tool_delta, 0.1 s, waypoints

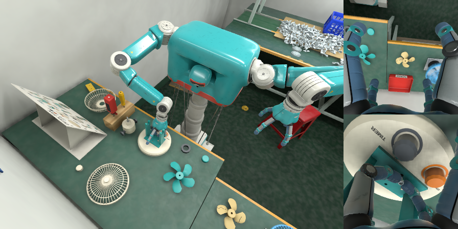R -17 864 536, -15 96 -24, 83 -1 -56, 6, tips 0 -9 111, 90 0 113, 0 11 111, -90 0 113. L 429 533 386, 0 100 1, 95 0 30, 124, tips 0 69 123, 69 0 124, 0 -69 124, -69 0 124. Base. Camera 901, 6 78 63, 100 -8 0

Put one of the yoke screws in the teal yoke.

R501500501501500500496t500501499i500500500m500498499r500500500 L500500500500499501501t500499500i500500500m500500500r500500500 B500500500
